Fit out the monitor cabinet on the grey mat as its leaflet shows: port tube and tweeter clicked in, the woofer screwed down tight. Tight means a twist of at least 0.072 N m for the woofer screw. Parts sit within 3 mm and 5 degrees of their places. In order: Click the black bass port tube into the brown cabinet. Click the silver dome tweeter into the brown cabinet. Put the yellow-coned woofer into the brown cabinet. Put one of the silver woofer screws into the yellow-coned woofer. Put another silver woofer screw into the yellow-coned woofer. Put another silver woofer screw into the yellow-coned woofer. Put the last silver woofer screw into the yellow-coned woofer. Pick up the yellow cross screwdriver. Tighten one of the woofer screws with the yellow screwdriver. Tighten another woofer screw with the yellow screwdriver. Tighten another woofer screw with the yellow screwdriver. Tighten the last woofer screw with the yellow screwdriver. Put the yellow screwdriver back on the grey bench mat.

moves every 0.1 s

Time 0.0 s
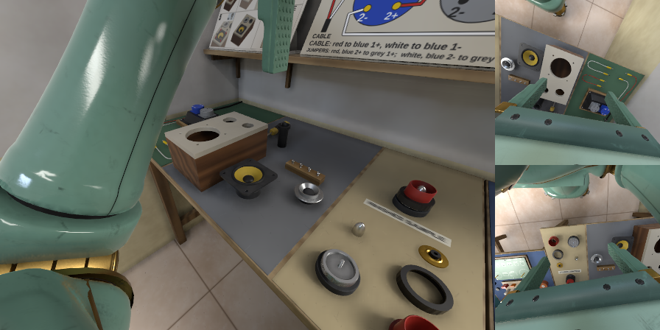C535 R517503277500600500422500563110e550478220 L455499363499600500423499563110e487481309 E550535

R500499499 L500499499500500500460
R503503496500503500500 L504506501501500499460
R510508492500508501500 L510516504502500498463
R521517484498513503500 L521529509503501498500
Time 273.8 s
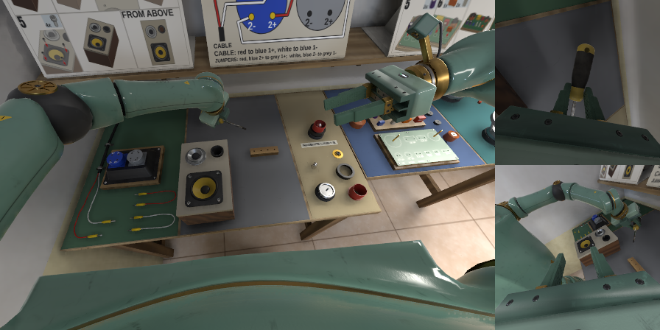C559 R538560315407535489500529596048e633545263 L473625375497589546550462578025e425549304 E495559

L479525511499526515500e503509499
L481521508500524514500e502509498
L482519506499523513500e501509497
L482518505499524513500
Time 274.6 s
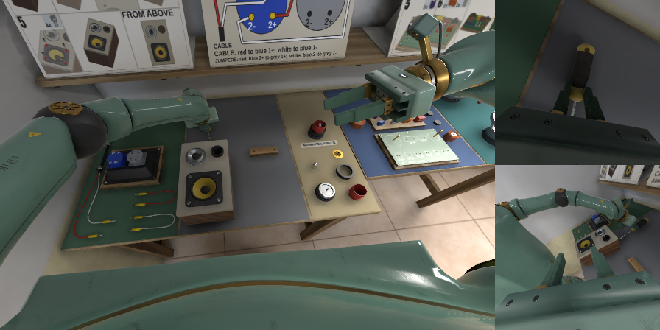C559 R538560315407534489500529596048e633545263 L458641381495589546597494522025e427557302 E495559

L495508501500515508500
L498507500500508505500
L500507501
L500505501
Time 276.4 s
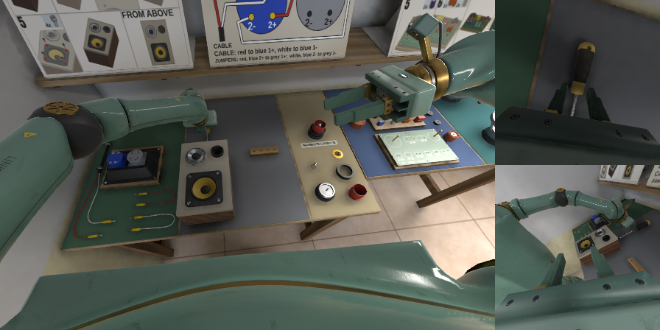C559 R538560315407534489500529596048e633545263 L458640378495590544599500512036e424556302 E495559

L503483477500500501500
L504482471500499501500
L504471472501499501500
L504459478
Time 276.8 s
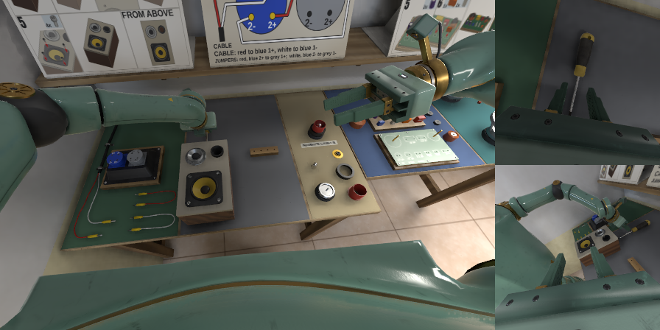C559 R538560315407534489500529596048e633545263 L459631368493589545599501512036e415546301 E495559

L503448487
L502443494
L500447500498500499500
L498456504
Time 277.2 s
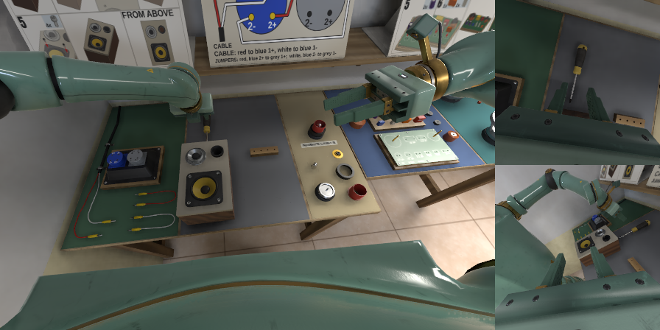C559 R538560315407534489500529596048e633545263 L460611365494589545599501512036e409533300 E495559

L497469505
L498481504499500500500
L499491502
hold
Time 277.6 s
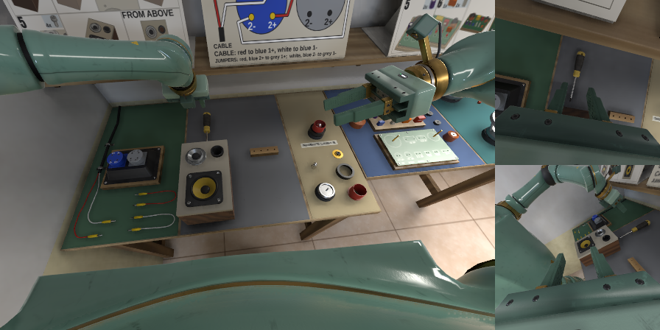C559 R538560315407534489500529596048e633545263 L459600366494590544599500512036e408528300 E495559

hold
hold
hold
hold
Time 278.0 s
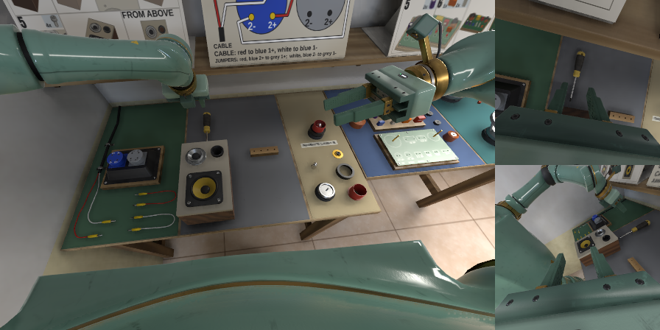C559 R538560315407534489500529596048e633545263 L459600366494590543599500512036e408528300 E495559

hold
hold
hold
hold
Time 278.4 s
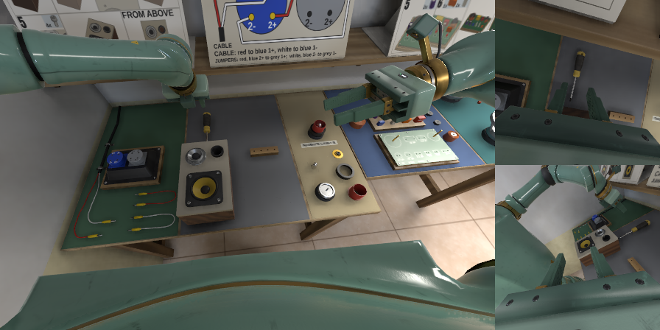C559 R538560315407534489500529596048e633545263 L459600366494590543599500512036e408528300 E495559

done
